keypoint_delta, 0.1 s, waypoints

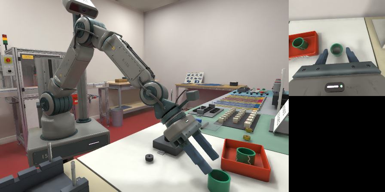R 160 219 354, 58 69 -43, -59 0 -80, 60. Camera 286, 0 16 99, 100 1 0

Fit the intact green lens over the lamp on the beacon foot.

R502506499503500507497500497
